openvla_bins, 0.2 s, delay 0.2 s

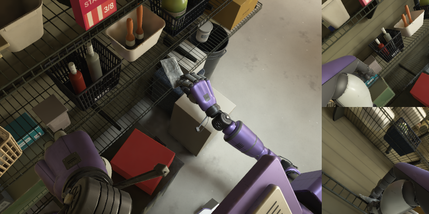R 120 -145 1623, -56 -43 71, -22 -75 -62, 0, tips 26 67 219, 37 92 221, 7 93 219, -22 89 213, -48 91 191. L -193 177 747, -7 46 88, 60 73 -33, 168, tips 26 19 216, 37 -182 218, 7 -183 219, -22 -184 213, -49 -181 180. Camera 1994, 7 -46 -88

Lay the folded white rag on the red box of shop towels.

128 128 127 128 128 128 0 129 135 126 128 124 127 128 128 127 128 128 128 128 128 128 128 128 128 128 128 128 255 128 128 128 128 128 128 128 128 128 128 128 128 128 128 128
